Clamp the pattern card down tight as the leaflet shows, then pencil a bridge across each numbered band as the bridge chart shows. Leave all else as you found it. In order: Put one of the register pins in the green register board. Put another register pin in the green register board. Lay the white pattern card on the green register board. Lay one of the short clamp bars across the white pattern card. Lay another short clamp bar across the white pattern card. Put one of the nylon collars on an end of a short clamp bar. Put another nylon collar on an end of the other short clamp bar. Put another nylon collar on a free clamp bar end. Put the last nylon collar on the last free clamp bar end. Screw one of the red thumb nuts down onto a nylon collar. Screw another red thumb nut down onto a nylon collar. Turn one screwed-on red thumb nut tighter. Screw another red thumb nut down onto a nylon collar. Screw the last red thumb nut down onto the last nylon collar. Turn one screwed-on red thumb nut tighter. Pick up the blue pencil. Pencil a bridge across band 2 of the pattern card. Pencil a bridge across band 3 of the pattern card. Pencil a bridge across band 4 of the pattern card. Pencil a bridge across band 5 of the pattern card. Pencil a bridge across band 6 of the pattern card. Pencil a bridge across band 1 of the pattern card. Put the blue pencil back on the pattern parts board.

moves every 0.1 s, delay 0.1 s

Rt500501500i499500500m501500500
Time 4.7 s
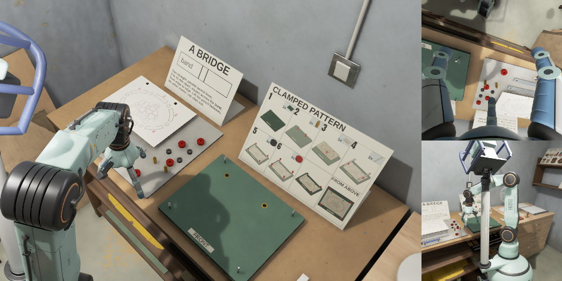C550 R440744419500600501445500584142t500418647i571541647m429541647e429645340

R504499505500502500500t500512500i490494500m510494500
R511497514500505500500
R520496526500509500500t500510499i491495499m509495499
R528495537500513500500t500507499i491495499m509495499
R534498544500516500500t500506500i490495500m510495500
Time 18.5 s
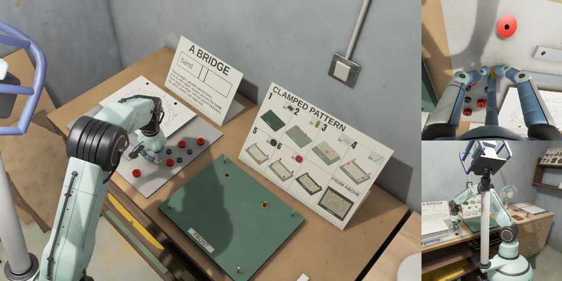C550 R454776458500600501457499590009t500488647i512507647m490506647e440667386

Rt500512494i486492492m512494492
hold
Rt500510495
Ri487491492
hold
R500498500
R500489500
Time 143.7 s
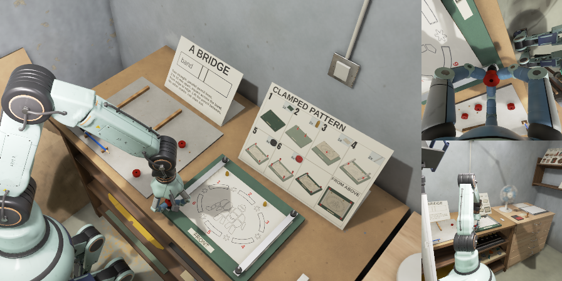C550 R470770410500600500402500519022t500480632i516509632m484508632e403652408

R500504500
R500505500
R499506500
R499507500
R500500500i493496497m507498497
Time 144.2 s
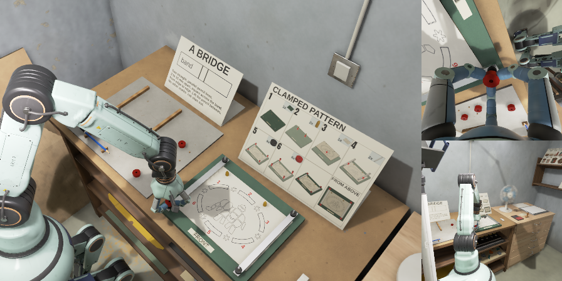C550 R470771410500600500402500519021t500480631i516508631m484508631e404653408

hold
hold
hold
hold
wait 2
R499499501
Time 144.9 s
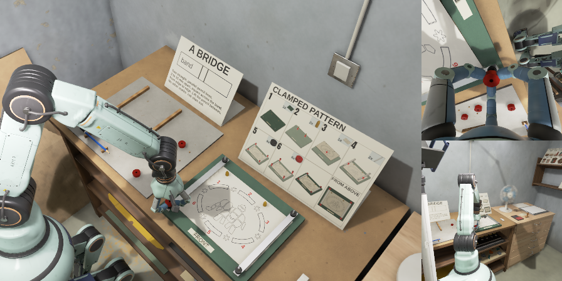C550 R470771410500600500402500519022t500480632i517509632m484508631e403653408

R498498502
R498500501
R499503500
R500505500
R500506500
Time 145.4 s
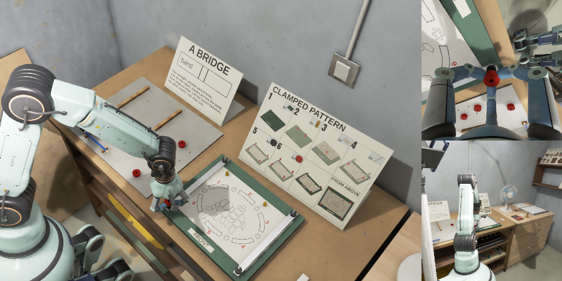C550 R469772411500600500402500519022t500480632i517509632m484508632e403653409

R500506500
R499505500
R499503500
R499502500
hold
hold
R500500500
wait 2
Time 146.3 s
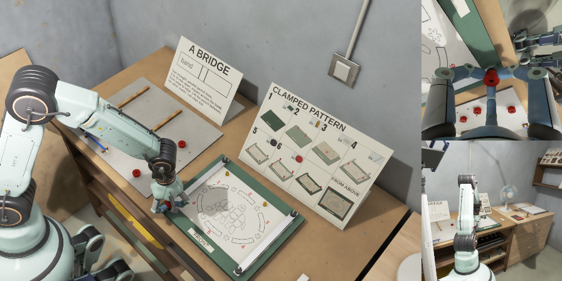C550 R469773411500600500402500519022t500480632i516509632m484508632e404653409

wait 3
R500500500499525500500i491496495m508497495
R501500500499550500500
R501500500500559500500m508496495
R500500499500560500500
R500500499500559500500
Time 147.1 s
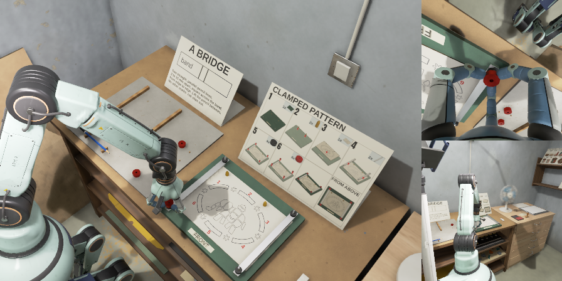C550 R470773411500600499445500584022t500480632i516509632m484508632e405654409

R500500500500560500500
R499500500500560500500
R499500499500559500500
R499500499500559500500
R499500500500559500500
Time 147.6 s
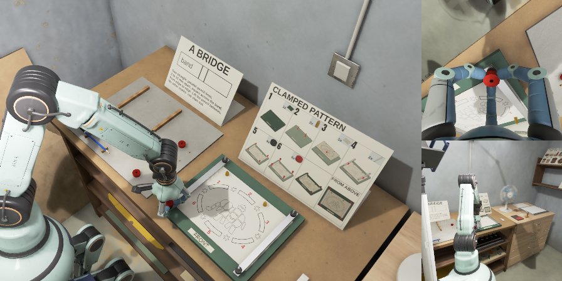C550 R470773410500600500551500586022t500480632i516509632m484508632e405653409

R499500500500561500500
R499500499500560500500
R499500500500560500500
R499500500500559500500
R499500500500560500500
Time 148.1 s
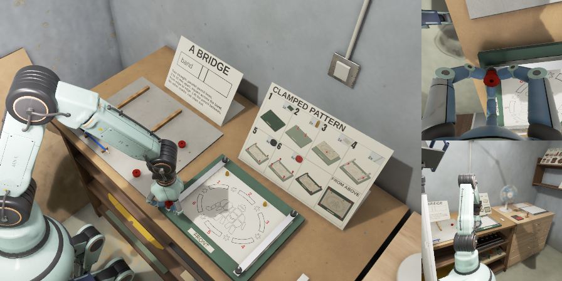C550 R470773410500600501600500492022t500480632i516509632m484508632e405653409

R499500500500560499500
R499500500500560499500
R499500500500560500500
R499500500500560500500
R499500501500559500500
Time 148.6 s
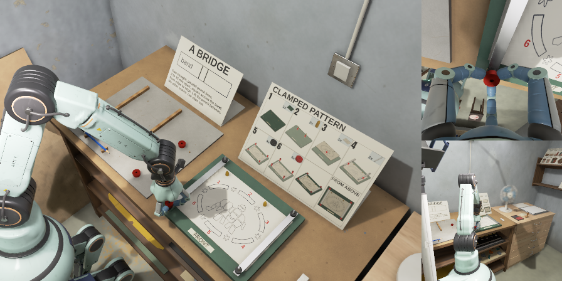C550 R470773410501600500535500406021t500480632i516509632m484508632e404653409

R499500501500560500500
R500500501500559500500
R500500501500560500500
R500500500499559500500t500503499i493496496m506497496
R500500500499559500500t500501500i497499499m502499499
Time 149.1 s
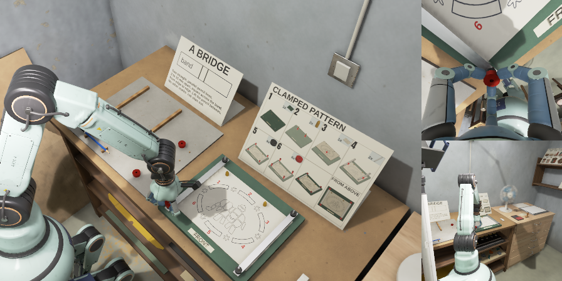C550 R469773410501600499431500427022t500480632i516509632m484508632e404653409

R501501500500552500500t500499500i501501500m499501500
R501501500500511500500t500497500i503502500m497502500
R500500500500465500500
R500500500500445500500
R500500499500441500500
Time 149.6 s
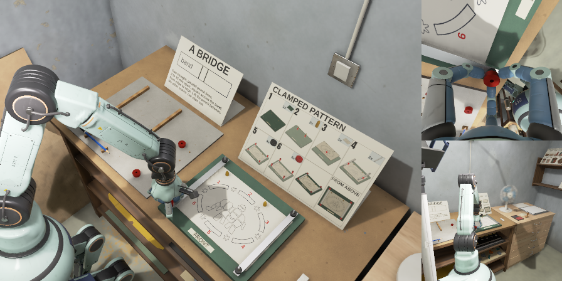C550 R470773410501600499435500424028t500477632i519511632m481510632e404653409

R500500499500441500500
R500500500500440500500m499501500
R500500500500440500500i501501500
R500500500500441500500
R500500500500441501500
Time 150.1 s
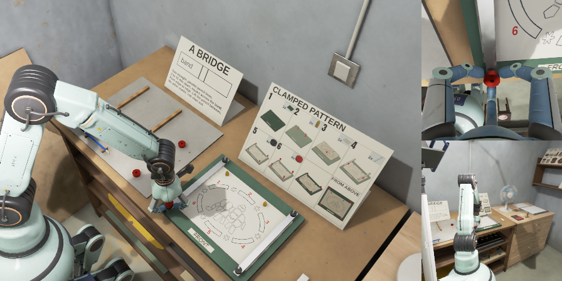C550 R470773410502600500540499408030t500477632i520511632m480511632e404653409

R500500500500440501500
R500500500500440500500t500500501
R500499500501440500500
R500499500500440500500
R501500500500441500500i500500501
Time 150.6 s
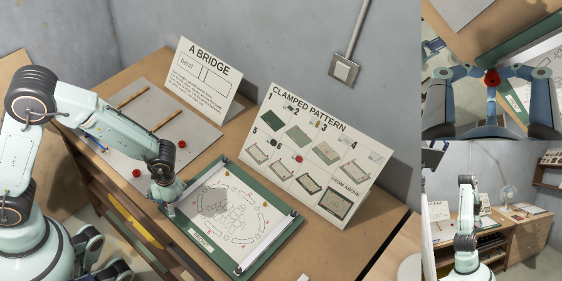C550 R469773410501600501600499495030t500476633i520512632m480511632e404653409

R500500501500440500500
R500500501500441500500
R500500500500440500500
R500501500500440501500
R500501500500440500500
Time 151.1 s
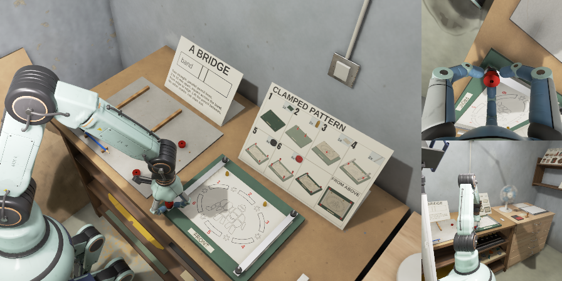C550 R470773410500600501557499582031t500476633i521512633m480511632e404653409

R500500501500440500500
R500500500500440500500
R500500500500441500500
R500500500500441500500
R500500500500441500500t500505500i495497500m504498501
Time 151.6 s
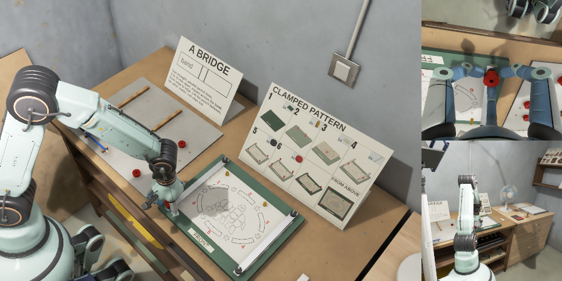C550 R470773411500600500442500581031t500476633i521512633m480511632e405654409

R500500500500440500500
R500500500500444500500t500505499i495497499m504498500
R499500500500465500500t500499499i500500499m505497499
Rt500501498i496497497m504498497
Rt500504497i493495495m507497495
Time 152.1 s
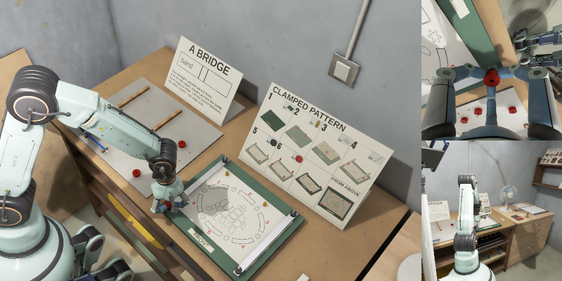C550 R470773411500600499402500519024t500479633i517510633m483508633e405654409

R500500500500500500500t500507496i491494494m509497494
R500500500500504500500t500505498i494496496m507499496
R500500500500525500500
R500500500500547500500
R500499499500558500500i493497496m506497497
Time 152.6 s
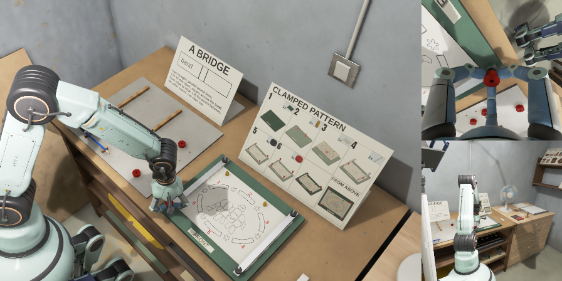C550 R470774411500600499415500552022t500480632i517509632m484509632e405654409

R500499499500560500500i492496496m507497496
R500500500500560500500t500505497i491495495m508496495
R499500500500560500500t500506497
R499499500500560500500
R499499500500559500500
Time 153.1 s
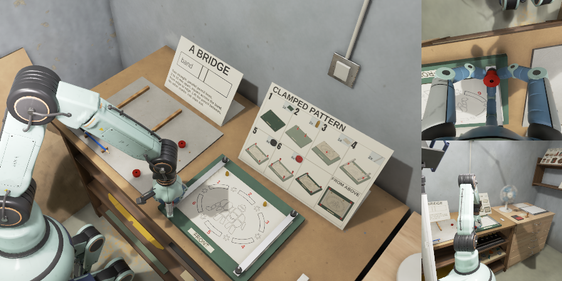C550 R470774410500600500510500600021t500480632i517509632m484508632e405654409

R499499500500559500500
R499499500500559500500
R499499500500560500500
R499499500500560500500
R499499500500560500500
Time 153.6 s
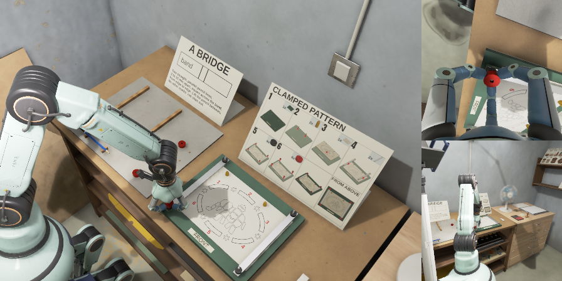C550 R470774410500600501594499535021t500481632i517509633m484509632e405653409

R499499500500560500500
R499499500500560500500
R499500500500560500500
R499500501500560500500
R500499501499560500500
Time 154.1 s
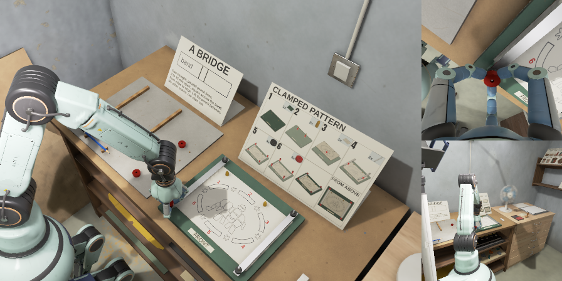C550 R469774410501600501572500431021t500481632i517509633m485509632e404653409

R500500500499560500500
R500500500500560499500i490495494m508496495
R500500500500560499500
R500500500500559500500
R500500500500560500500
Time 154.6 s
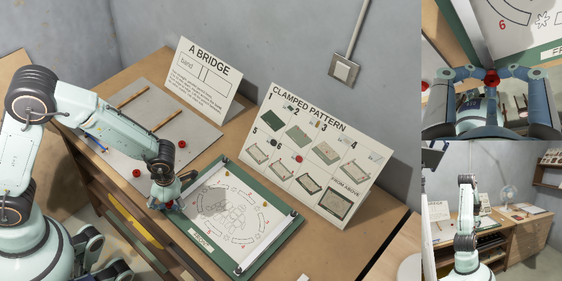C550 R469774410501600500469500405021t500481632i517509632m484509632e404653409

R500500500500559500500t500504498i492496496m506497496
R500500500500559500500t500501499i497498499m502499499
R500500500500552501500t500499500i501500500m499501500
R500500500500510500500t500497500i503502500m498502500
R500500499500465500500t500497500i503502500m497502500
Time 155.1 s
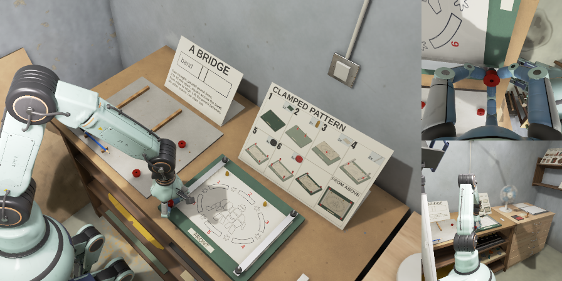C550 R469774410501600499410500457025t500479632i518510633m483510632e405653409

R500500499500444500500
R500500500500441500500m498501500
R500500500500440500500
R500500500500441500500i500501500
R500500500500439500500
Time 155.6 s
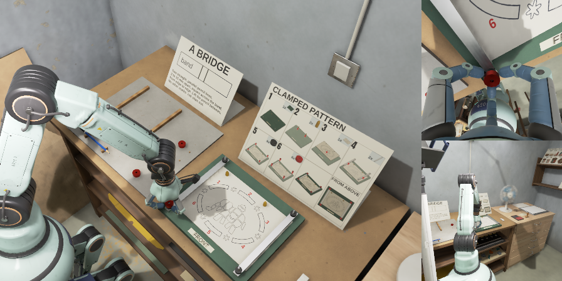C550 R469774410501600499496499400030t500477632i520511633m480511632e404653409

R500500500500440500500
R500499499500440500500
R500499499500441500500
R500500500500441501500
R500500501500439501500
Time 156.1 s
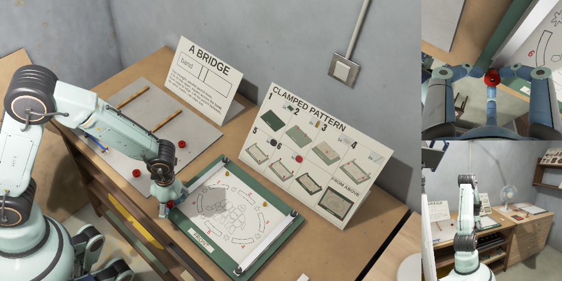C550 R469774410501600500588499452030t500476632i520512633m480511632e404653409

R501500501500440500500
R501500500501440500500
R500500500500440500500
R500500500500441500500
R500500501500441500500
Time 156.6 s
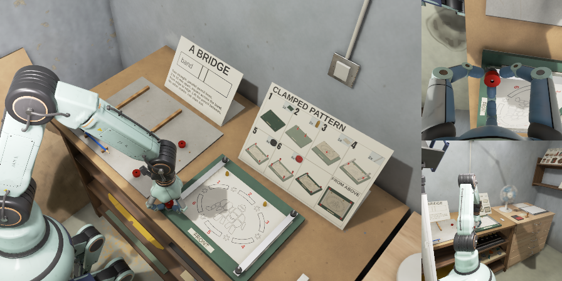C550 R469774410501600501581499559030t500476632i520512633m480511632e405653409

R501500501500440500500
R500500500500440500500
R500500500500440500500
R500501500500440500500
R500501500500441500500
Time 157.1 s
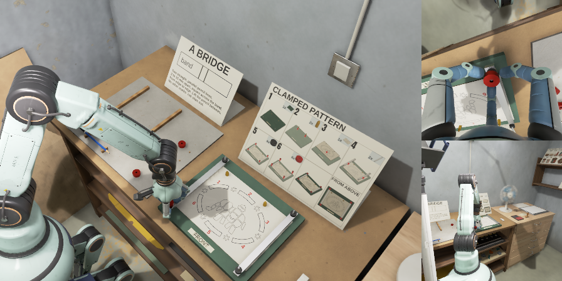C550 R470774410500600500482500598030t500476632i520512633m480511632e405654409

R500500500500441500500
R500500500500441500500t500505500i495497499m504498500
R500500500500441500500
R499500500500444500500t500505500m504498500
R499500500500466500500t500499500i501500500m502499500
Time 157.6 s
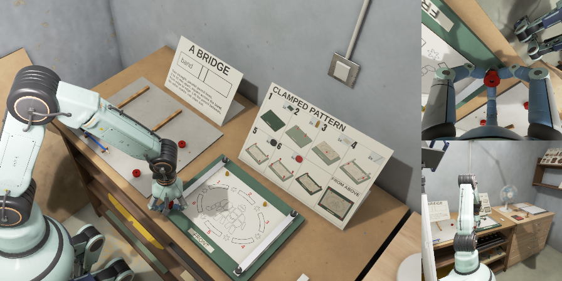C550 R470774410500600499404500529024t500480633i517510633m482510633e405654409

R500500500500488500500t500501498i497497498m504499498
Rt500504497i494495496m507497496
hold
R500500500500505500500i494496496
R500500500500525500500
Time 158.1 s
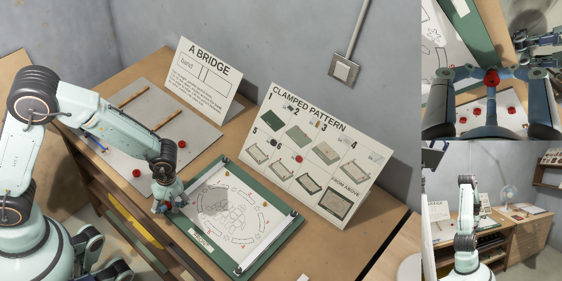C550 R470774411500600499402500521022t500480632i517509632m484509632e405654409

R500500500500547500500
R500500500499557500500t500504498i493497496m506497496
R500499499499559500500m507496495
R500499499500560500500t500505497i491496495m508496495
R499500500500559500500
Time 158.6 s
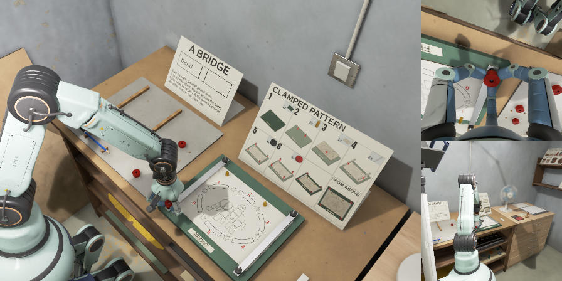C550 R470774411500600500465500594022t500480632i517509632m484509632e405654409

R499499500500560500500
R499499500500560500500
R499499500500561500500
R499499500500559500500
R499499500500560500500
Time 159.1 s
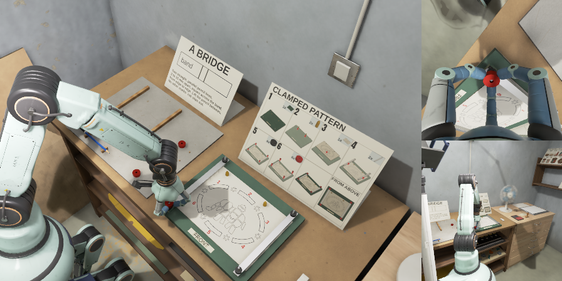C550 R470774410500600500570500572022t500481632i516509632m484509632e405654409

R499499500500559500500
R499499500500560500500
R499499500500560500500
R499499500500560500500
R499499500500560499500
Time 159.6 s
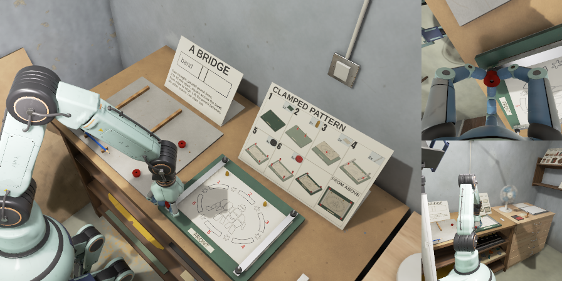C550 R470774410500600501595500469022t500481632i516510632m484509632e405654409

R499499500499560499500
R499499500500559500500
R499500500500559500500
R499500500500560500500
R500499501500560500500
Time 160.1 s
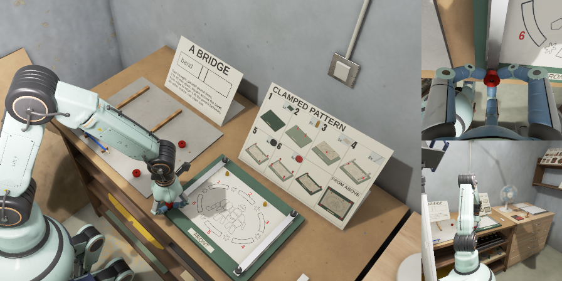C550 R469774410501600500514500401022t500481632i517509632m484509632e404653409

R500500501500561500500
R500500500500560500500
R500499500500559500500t500503498i493496496m506497496
R500500500500560500500t500501500i498499499m502499499
R501500500500552500500t500499500i501501500m499501500
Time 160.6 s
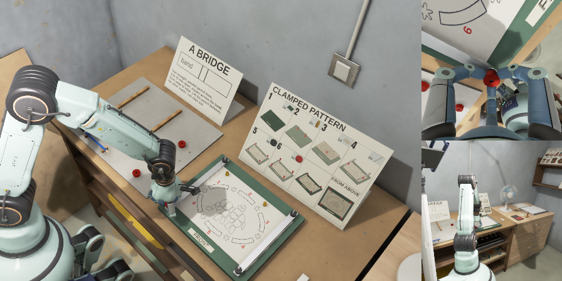C550 R469774410501600500417500445022t500480632i517509632m484509632e405653409

R501500500500510500500t500497500i503502500m497502500
R500500500500466500500
R499500500500444500500
R500500500500440500500
R500500499500440500500
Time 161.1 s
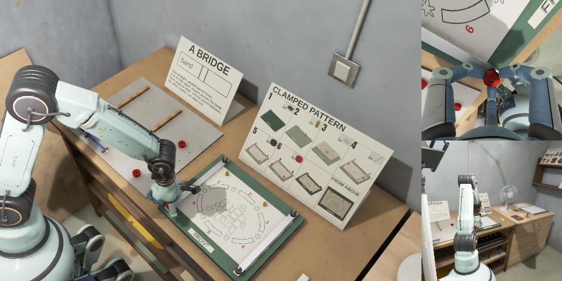C550 R469774410501600500453500412029t500477632i520511632m481511632e405653409

R500500499500440500500i501501500m499501500
R500500500500440500500
R500500500500440500500
R500499500500441500500
R500499500500440500500
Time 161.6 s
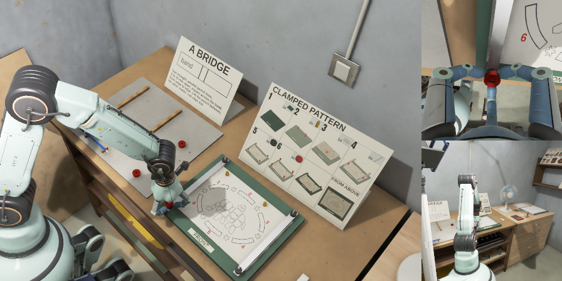C550 R469774410501600500559499420030t500477632i520512632m480512632e404653409

R500500500500441500500
R500500500500441500500
R500500500500440501500
R500500500500440501500
R501500500500440500500
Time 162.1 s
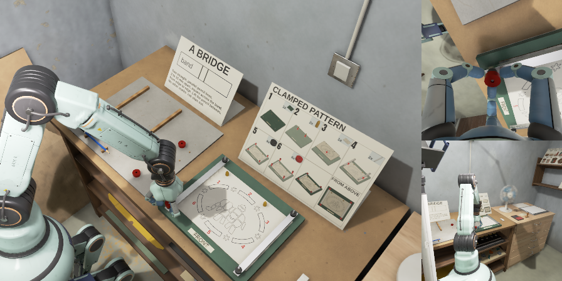C550 R469774410500600500598499517031t500477632i521512632m480512632e405653409

R501500501500440500500
R500500501500440500500
R500500500500440500500
R500500500500441500500
R500500500500441501500
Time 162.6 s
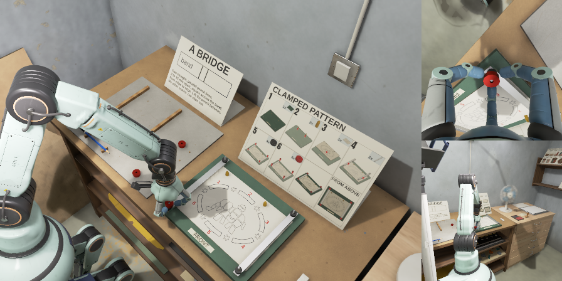C550 R470774410500600500527500596031t500477632i521512632m480512632e405654409

R500501500500440501500
R500501500500440500500
R500500500500440500500
R500500500500440500500t500505500i496498500m504498500
R500500500500440500500
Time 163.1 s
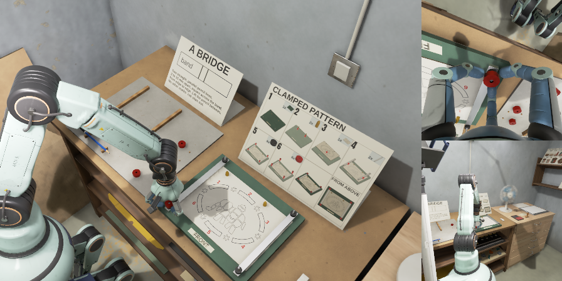C550 R470774410500600499425500566029t500478632i520511632m481511632e405654409

R500500500500445500500i496498500m504497500
R499500500500466500500t500498500i496497500m500499500
R499500500500488500500t500500499i498498499m502499499
Rt500503498i496497497m506498497
Rt500505498i495497496m507497496
